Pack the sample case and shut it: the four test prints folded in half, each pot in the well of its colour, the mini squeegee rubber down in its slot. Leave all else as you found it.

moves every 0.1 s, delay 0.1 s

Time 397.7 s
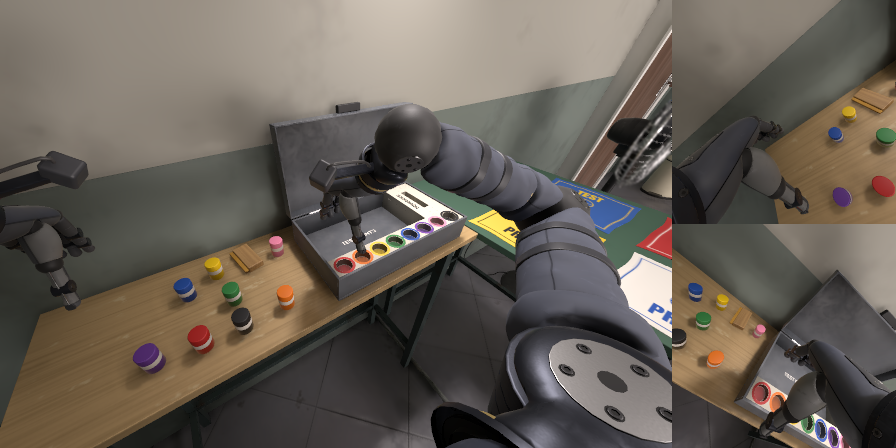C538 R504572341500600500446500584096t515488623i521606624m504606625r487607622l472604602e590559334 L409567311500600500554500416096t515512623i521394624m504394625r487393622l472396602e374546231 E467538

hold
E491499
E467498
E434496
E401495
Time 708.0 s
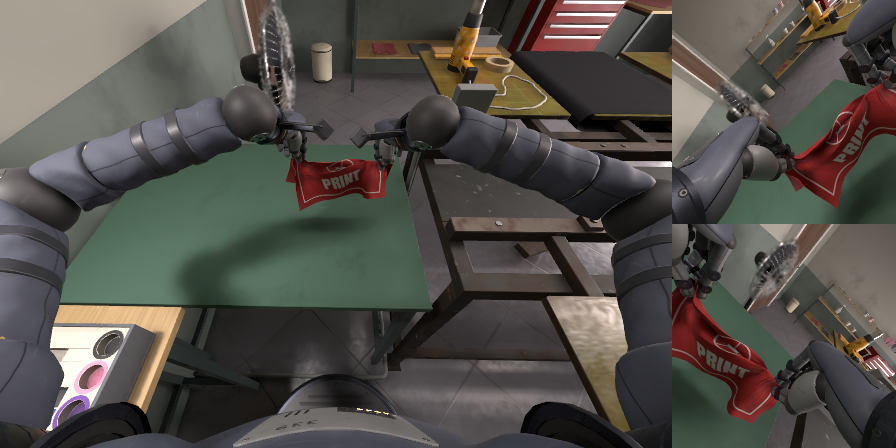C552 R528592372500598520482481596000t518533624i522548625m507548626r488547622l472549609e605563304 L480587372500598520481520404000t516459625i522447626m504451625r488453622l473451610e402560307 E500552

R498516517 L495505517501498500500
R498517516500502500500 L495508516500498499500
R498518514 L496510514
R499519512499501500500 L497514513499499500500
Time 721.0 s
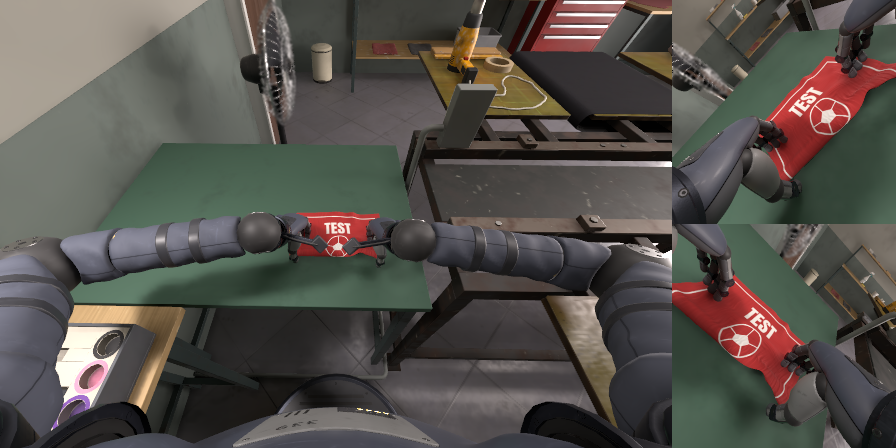C552 R527635336500600501486499599059t515509624i521584625m504584625r487584622l472587609e610584293 L479634339500600501475501403060t515491624i521416625m504416625r488416622l472413609e394581295 E500552

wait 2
R500501499 L500501499
R500501497 L500501497
R500501495 L500500495m501500501
R500501493e501499500 L499500493
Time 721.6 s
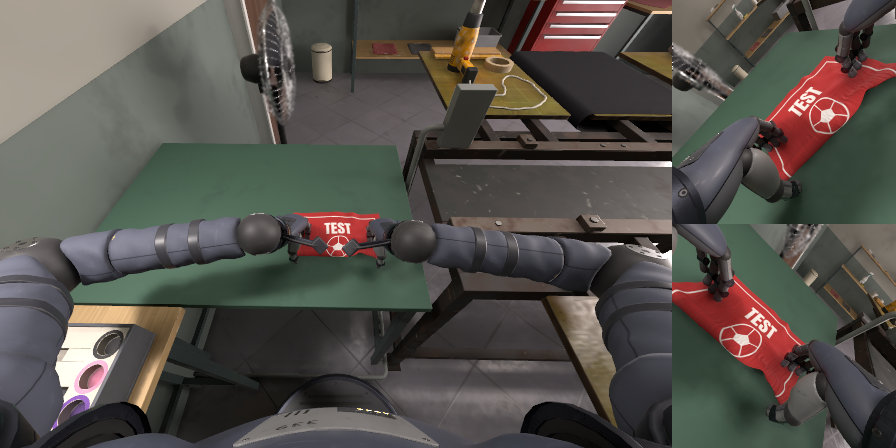C552 R527634335500600501486499599061t515509624i521584625m504586626r487584622l472587609e610584292 L479634338500600501475501403061t515491624i521416625m504414625r488416622l472413609e394581294 E500552

R499502491e501499500 L499501492
R499501490m501497500 L499501491
R500501489 L500501490m500503500
R500501489m501496500 L500501490
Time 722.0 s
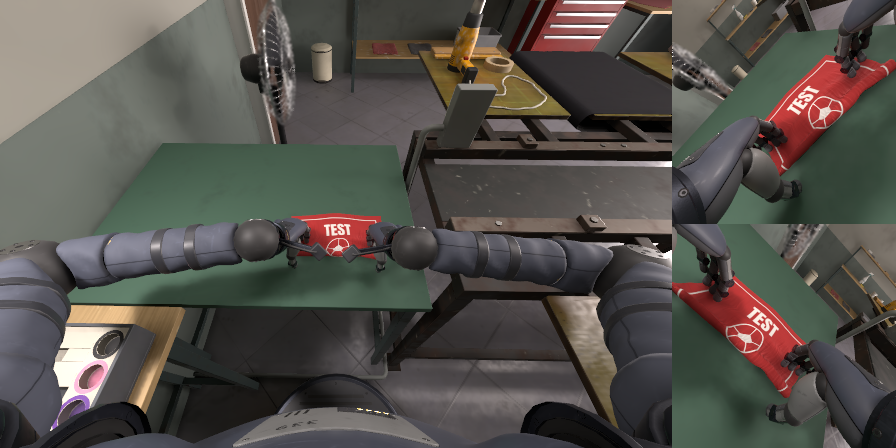C552 R526634332500600501486499599061t515509624i521584625m504587626r487584622l472587609e610584292 L479634335500600501475501403061t515491624i521416625m505413626r488416622l472413609e393582293 E500552

R500501490 L500501490e497499499
R499502492 L499501492m500503499e498497500
R499502494m500497500 L499501494
R500501495 L500501496m500503499
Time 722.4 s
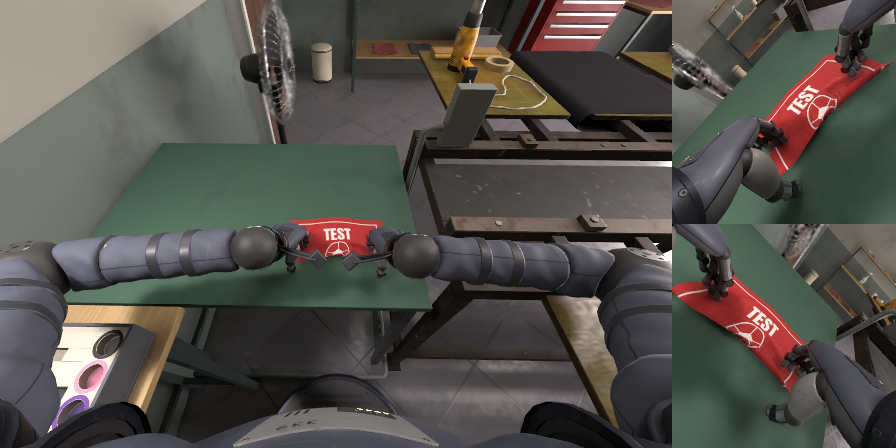C552 R526634328500600501486499599060t515509624i521584625m505585625r487584622l472587609e610584292 L478634331500600501475501403061t515491624i521416625m504415625r488416622l472413609e392581293 E500552

R500501497m499497500
Rm499497500
Lm499502500
hold
Lm499501501
Rt500504500i500495501m500494500r500496500l500495500 Lt500495500i500504500m500505501r500504500l500504500
Rt500505500i500494500r500495500 Li500505500r500505500l500505500
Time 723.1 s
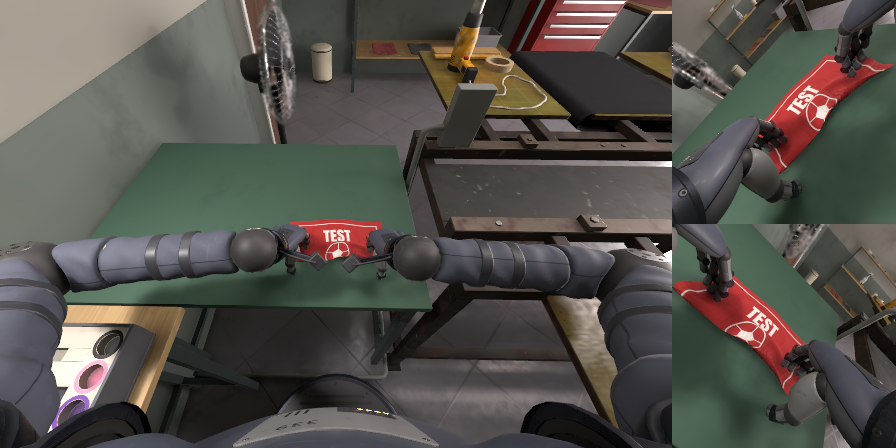C552 R526634328500600501486499599060t515509624i521584625m504585625r487584622l473587609e611585291 L479634330500600501475501403060t515491624i521416625m504417625r488416622l472413609e392581293 E500552

Rr500495500l500495500 L500501501t500495500i500505500m500505500l500505500
Rt500504500i500495500m500495500r500495500l500495500 L500501501t500496500i500505500m500506500r500505500l500505500
Rt500504500i500495500m500495500r500495500l500495500 L500501501t500496500i500505500r500505500l500505500
Rt500504500m500495500r500495500l500495500 L500501501t500496500i500505500m500505500r500506500l500505500
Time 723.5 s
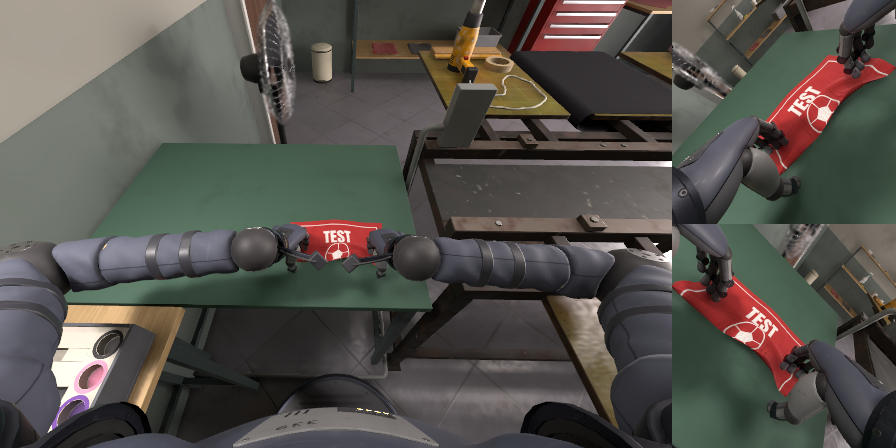C552 R526634328500600501486499599049t515514624i521577625m504580625r488578622l473579609e611585291 L479634331500600501475501403049t515485624i521422625m504421626r488422622l472420609e392581293 E500552

Rt500504500i500495500m500495500r500494500l500495500 L500501501t500496500i500505500m500506500r500506500l500505500
Rt500504500i500495500m500495500r500494500l500495500 L500501501t500496500i500505500r500506500l500505500
Rt500504500i500495500m500495500r500494500l500495500 L500501501t500496500i500505500m500506500r500506500l500505500
Rt500504500i500495500m500495500r500494500l500495500 L500501501t500496500i500505500m500506500r500506500l500505500
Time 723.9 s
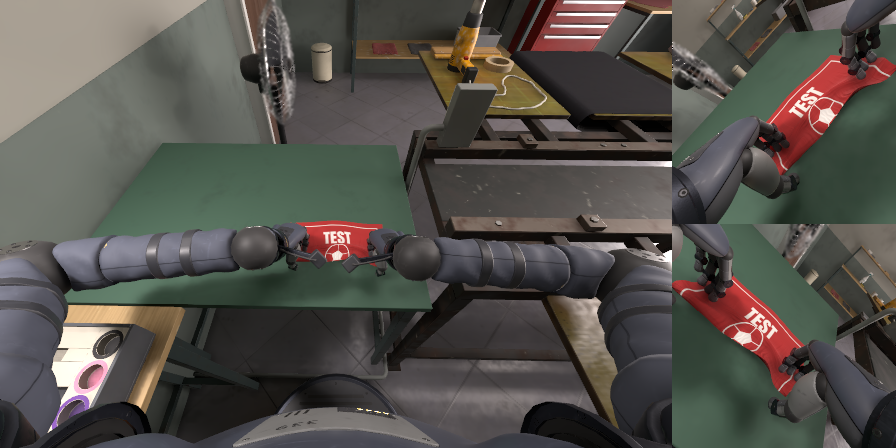C552 R526634328500600501486499599039t515519625i521571625m504576625r488571622l472573609e611585291 L479634332500600501475501403039t515480624i521428625m504425626r488429622l472427609e392581293 E500552

Rt500505500i500495500m500495500r500494500l500495500 L501501501t500496500i500505500m500506500r500506500l500505500
Rt500505500i500495500m500495500r500494500l500495500 Lt500496500i500505500m500506500r500506500l500505500
Rt500505500i500495500m500495500r500494500l500495500 L500501500t500496500i500505500m500506500r500506499l500505500
Rt500505500i500494500m500495500r500494500l500495500 L500501501t500495500i500505500m500506500r500506499l500505500
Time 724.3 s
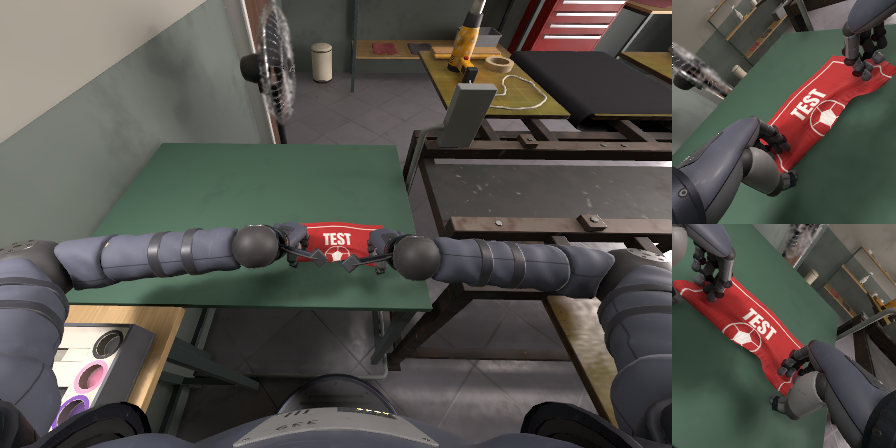C552 R526634328500600501486499599030t515524625i521566626m504573625r488564622l472568609e611585291 L479634332500600501475501403030t515477624i521433625m504429626r488436622l472432609e392581293 E500552

Rt500505500i500494500m500494500r500494500l500495500 Lt500495500i500505500m500506499r500506500l500505500
Rt500505500i500494500m500494500r500494500l500495500 L501501501t500495500i500505500m500506500l500505500
Rt500505500i500493500m500494500r500494499l500495500 Lt500495500i500506500m500506500r500505500l500505500
R500502500t499505500i500493500m500494500r500494499l500495500 L500501501t500495500i500506500m500505500r500505500l501505500
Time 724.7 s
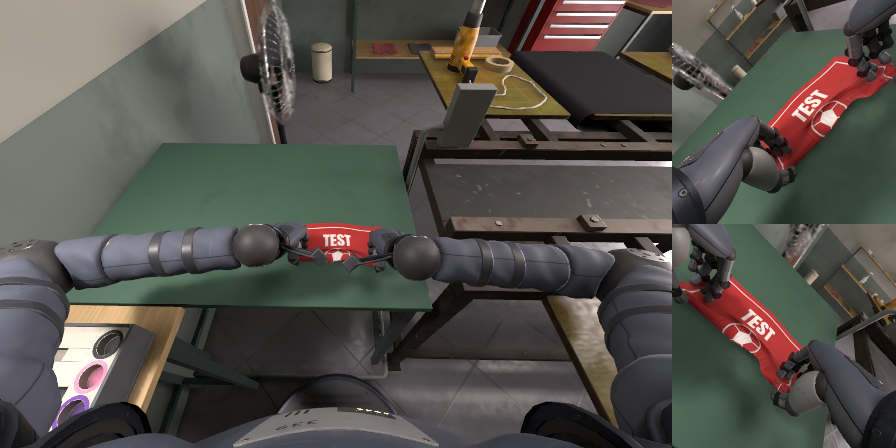C552 R526634328500600501486499599019t516530625i521561626m504567626r487557622l472562609e611585291 L479634333500600501475501403019t515471624i521439626m504435625r488443622l472438609e393581293 E500552

Rt499505500i500492499m500494500r500494500l500495500 L500501501t500495500i500506500m500506500r500505500l501506500
Rt500505500i500492499m500494500r500495500l501495500 L500501501t500494500i500506500m500506500r500505500l500505500
Rt500506500i500496499m500494500r500495500l501495500 L500501501t500493499i500507499m500506499r500505500l500505500
Rt500506500m500494500l500495500 Lt500492499i500507498m500507499r500505500l500505500
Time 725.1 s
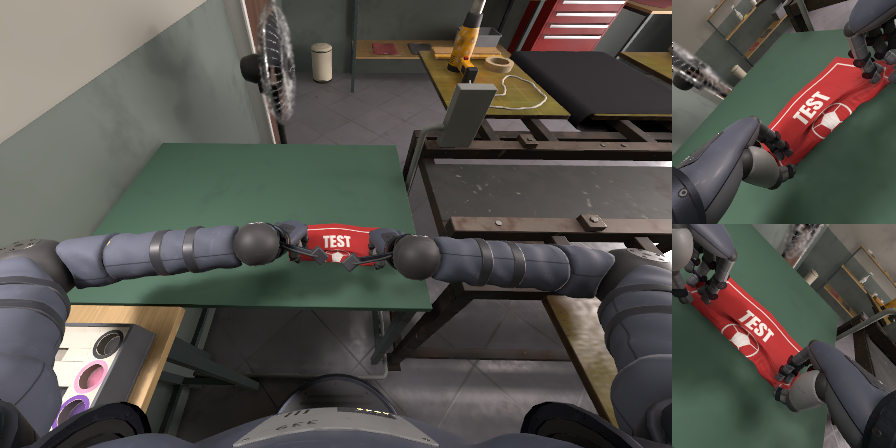C552 R526634328500600501486499599006t515536625i521555627m504559626r487549622l472555609e611585291 L479634333500600501475501403009t515467625i521446626m504441626r488449622l472446609e393581294 E500552

Rt500506500i500500499m500493499l500495500 Lt499492499i500507498m500506499l500505500
Rt500507499m500498499 Lt499497499m500505500
Rt500507499 L500501501m500505500
Rt500507499 Li499502499m500505500
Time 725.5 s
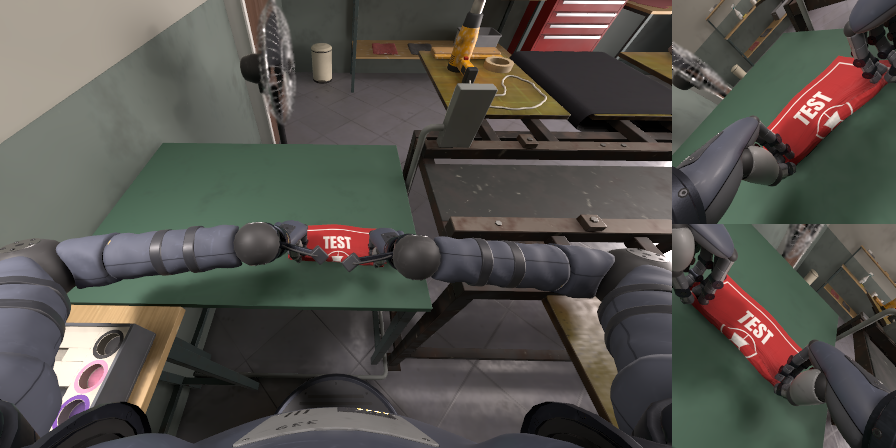C552 R526634328500600501486499599000t515541625i521556626m504557626r487547622l472549609e611585292 L479634333500600500475500403003t516466626i522449626m504448625r488453622l472451609e393581294 E500552

Rt501514495i499491497m501494498r500501500l500501500 Lt500494499i499502500m501500500
Rt503527487i499483493m501490496 Lt501480494i498508497m501502498
Rt505536479i498477490m501487495 Lt503468487i498516493m501506496
Rm500488495 Lt505459480i497521490m501509495
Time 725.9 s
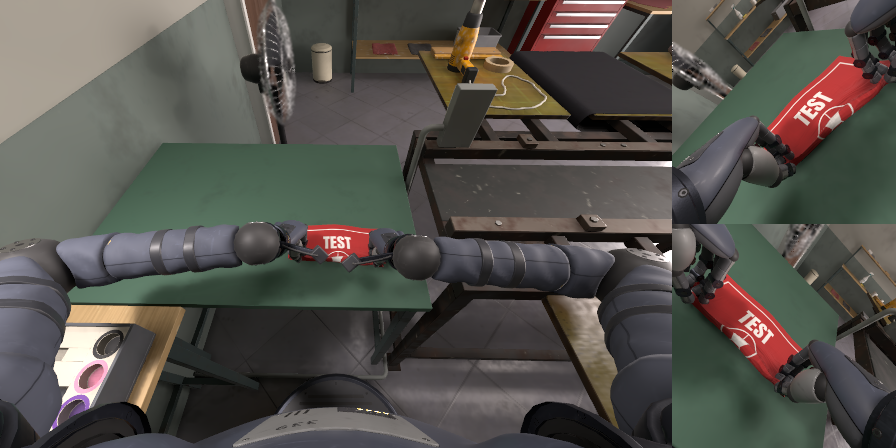C552 R526634328500600501486499599000t515542625i521556626m504556626r487548621l472550609e611585292 L479634333500600500475500403000t515465625i521450625m504450625r488453622l472451609e393581294 E500552

Li499520490
Lm500507496
Rt505536480
hold
